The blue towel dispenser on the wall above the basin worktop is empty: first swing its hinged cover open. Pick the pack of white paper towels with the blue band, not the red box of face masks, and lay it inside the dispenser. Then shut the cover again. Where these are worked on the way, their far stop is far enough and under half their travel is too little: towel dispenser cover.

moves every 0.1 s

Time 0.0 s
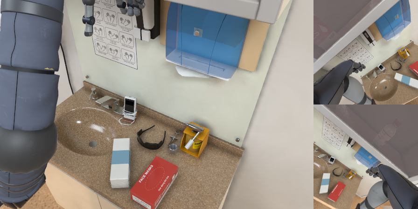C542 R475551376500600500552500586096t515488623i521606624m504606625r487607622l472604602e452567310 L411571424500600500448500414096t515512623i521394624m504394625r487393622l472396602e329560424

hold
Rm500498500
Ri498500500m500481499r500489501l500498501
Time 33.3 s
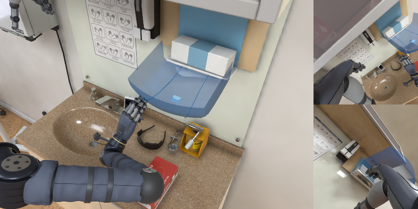C542 R483672435565499576500400499093t515493624i521601625m504600626r487601622l472601604e493658342 L411571424500600500448500414096t515512623i521394624m504394625r487393622l472396602e329560424

R527491467507499494500
R525487473506499495500
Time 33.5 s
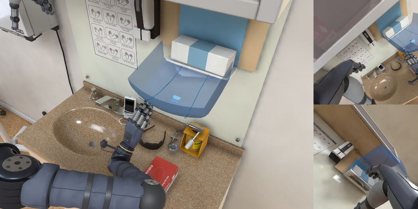C542 R489670427564492577495400494093t515493624i521601625m504600626r487601622l472601604e494656334 L411571424500600500448500414096t515512623i521394624m504394625r487393622l472396602e330560424

R519482481504500496500
R510476491502500498500
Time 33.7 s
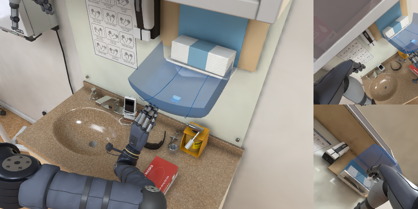C542 R494666423563488577492401491093t515493624i521601625m504600626r487601622l472601604e494653328 L411571424500600500448500414096t515512623i521394624m504394625r487393622l472396602e330560424

R503469496
R498464496498499501500
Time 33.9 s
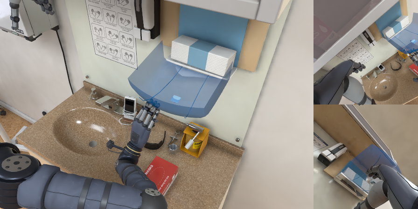C542 R495660422563487577492401490093t515493624i521601625m504600626r487601622l472601604e494650324 L411571424500600500448500414096t515512623i521394624m504394625r487393622l472396602e330560424

R497458496497498503500e499478476
R498450497496498504500m499503499e497476475
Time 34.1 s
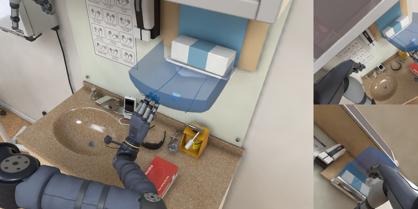C542 R494651421562490578494400492092t515493624i521601625m505598626r487601622l472601604e494646319 L411571424500600500448500414096t515512623i521394624m504394625r487393622l472396602e330560424

R501446501495498504500m499504499
R505445506494498504500
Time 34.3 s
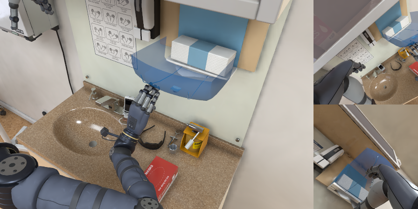C542 R494639421561495579497400496092t515493624i521601625m504598625r487601622l472601604e493641313 L411571424500600500448500414096t515512623i521394624m504394625r487393622l472396602e329560424

R508447512494498504500m499505499
R511449518495498505500i500500501
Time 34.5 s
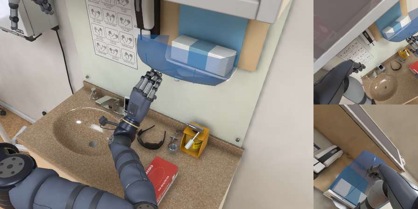C542 R495628423560501580500400501093t515493624i521601625m504599625r487601622l472601604e492638310 L411571424500600500448500414096t515512623i521394624m504394625r487393622l472396602e329560424

R514453523495497505500
R517457527494497504500m500504500
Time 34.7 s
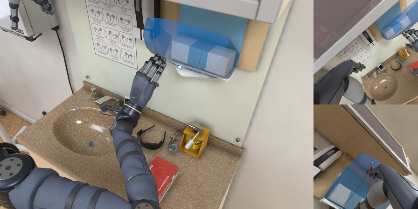C542 R498617428558506581504400505094t515493624i521601626m503602625r487601622l472601604e493636311 L411571424500600500448500414096t515512623i521394624m504394625r487393622l472396602e329560424

R519463529494498504500m501500501e505485519 Le500500499
R520469531495498504500m501498501
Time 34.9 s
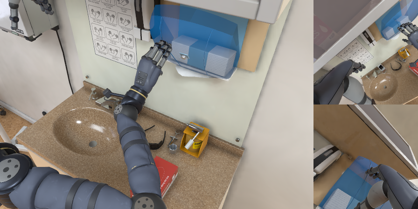C542 R502609434556512582506401510095t515493624i521602626m504603625r487601622l472601604e494632315 L411571424500600500448500414096t515512623i521394624m504394625r487393622l472396602e329560424

R519476530496498503500
R517483528496498503500m500499500
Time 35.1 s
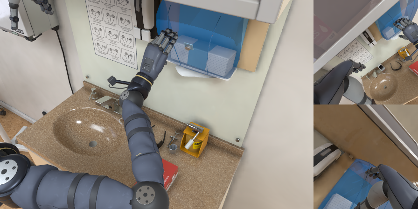C542 R506603441555516582509401513094t515493624i521601626m504602625r487601622l472601604e495630320 L411571424500600500448500414096t515512623i521394624m504394625r487393622l472396602e329560424

R515488524497499502500m500499500
R513492519497499502500
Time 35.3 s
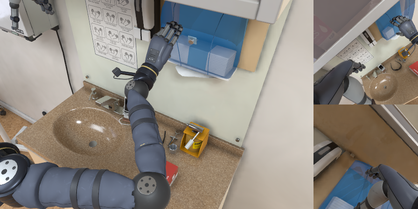C542 R510601447554519582510402516094t515493624i521601626m504601625r487601622l472601604e495628325 L411571424500600500448500414096t515512623i521394624m504394625r487393622l472396602e329560424

R511495516
R509496514498500501500e500492513
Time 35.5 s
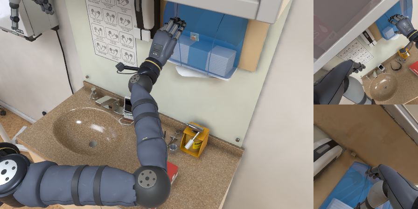C542 R512599451553521582511402518093t515493624i521601626m504601625r487601622l472601604e496627328 L411571424500600500448500414096t515512623i521394624m504394625r487393622l472396602e329560424

R507497512498500501500
R505498508
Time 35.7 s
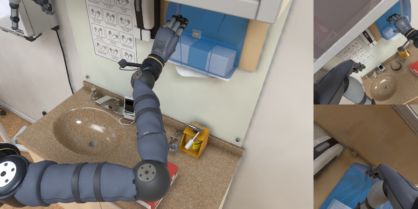C542 R514599453553523582512403519093t515493624i521601626m504601625r487601622l472601604e495625330 L411571424500600500448500414096t515512623i521394624m504394625r487393622l472396602e330560424

R502499504
hold
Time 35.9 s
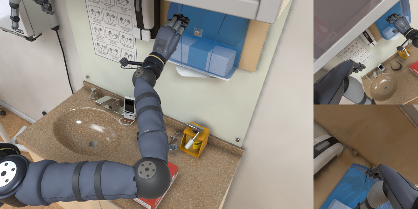C542 R514599455552523582512403520093t515493624i521601626m504601625r487601622l472601604e496625331 L411571424500600500448500414096t515512623i521394624m504394625r487393622l472396602e330560424

hold
hold
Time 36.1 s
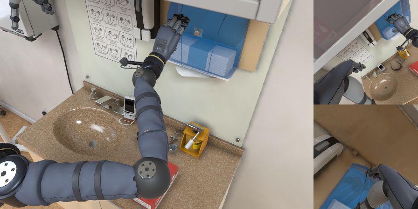C542 R514599454552523582512403519093t515493624i521601626m504601625r487601622l472601604e495625331 L411571424500600500448500414096t515512623i521394624m504394625r487393622l472396602e330560424

hold
R496500493
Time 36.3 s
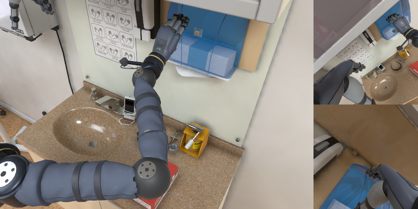C542 R514599454553523582512403519093t515493624i521601626m504601625r487601622l472601604e496625331 L411571424500600500448500414096t515512623i521394624m504394625r487393622l472396602e330560424

R491500486
R485499477
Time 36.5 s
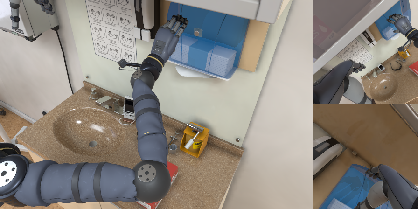C542 R513599452553523582512403519093t515493624i521601626m504601625r487601622l472601604e495626328 L411571425500600500448500414096t515512623i521394624m504394625r487393622l472396602e330560424

R481499470
R480499467500499500500
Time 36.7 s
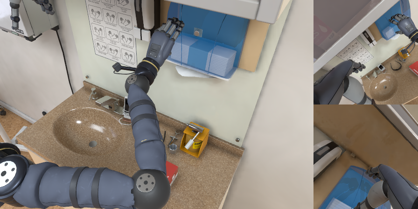C542 R509599445553523582512403519093t515493624i521601626m504601625r487601622l472601604e495627323 L411571424500600500448500414096t515512623i521394624m504394625r487393622l472396602e330560424

R480500469e494501472
R484500476
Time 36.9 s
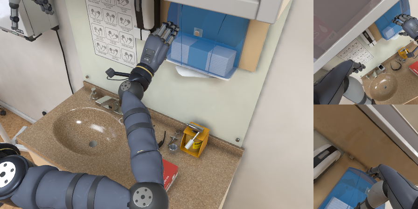C542 R504598438552523582512403519093t515493624i521601626m504601625r487601622l472601604e494628316 L411571424500600500448500414096t515512623i521394624m504394625r487393622l472396602e330560424

R489500484
R494500492
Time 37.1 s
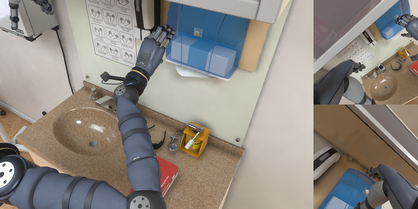C542 R502599434552523582512403519093t515493624i521601626m504601625r487601622l472601604e493628312 L411571424500600500448500414096t515512623i521394624m504394625r487393622l472396602e329560424

hold
hold
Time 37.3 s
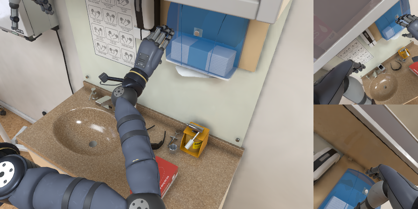C542 R501598433552523582512403519093t515493624i521601626m504601625r487601622l472601604e493628312 L411571424500600500448500414096t515512623i521394624m504394625r487393622l472396602e329560424

hold
R500500500
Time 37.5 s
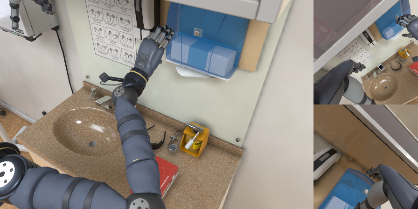C542 R501598433552523582512403519093t515493624i521601626m504601625r487601622l472601604e493628312 L411571424500600500448500414096t515512623i521394624m504394625r487393622l472396602e329560424

hold
hold
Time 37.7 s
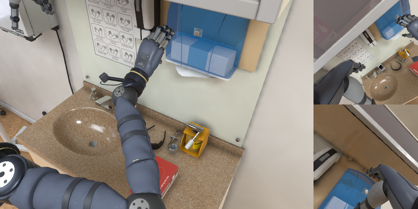C542 R501598433552523582512403519093t515493624i521601626m504601625r487601622l472601604e493628312 L411571424500600500448500414096t515512623i521394624m504394625r487393622l472396602e329560424

hold
hold
